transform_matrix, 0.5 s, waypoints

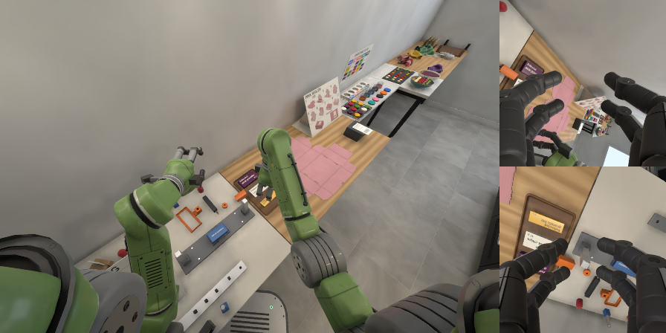R 482 -41 1075, 0 0 -100, -95 32 0, 31, tips 19 -23 147, 18 24 147, -18 24 146, -18 -24 146. L 456 195 1253, 87 0 -50, 50 2 87, 46, tips 19 31 146, 18 -31 146, -18 -30 146, -18 31 147. Base. Camera 110 2 1670, 63 4 -77, 7 -100 0
right matrix: -0.319 -0.948 -0.003 0.482 -0.948 0.319 -0.001 -0.041 0.002 0.003 -1.000 1.075; gripper: 0.031; thumb: 0.019 -0.023 0.147; index: 0.018 0.024 0.147; middle: -0.018 0.024 0.146; ring: -0.018 -0.024 0.146
left matrix: -0.012 0.496 0.868 0.456 1.000 0.023 0.001 0.195 -0.019 0.868 -0.497 1.253; gripper: 0.046; thumb: 0.019 0.031 0.146; index: 0.018 -0.031 0.146; middle: -0.018 -0.030 0.146; ring: -0.018 0.031 0.147
base: 0.000 0.000 0.000

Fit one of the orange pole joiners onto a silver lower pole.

right matrix: -0.318 -0.948 -0.002 0.482 -0.948 0.318 -0.003 -0.039 0.004 0.001 -1.000 1.075; gripper: 0.032; index: 0.018 0.023 0.147
left matrix: -0.011 0.496 0.868 0.455 1.000 0.024 -0.001 0.197 -0.022 0.868 -0.496 1.253; gripper: 0.045; thumb: 0.019 0.030 0.146
base: -0.009 0.027 0.241
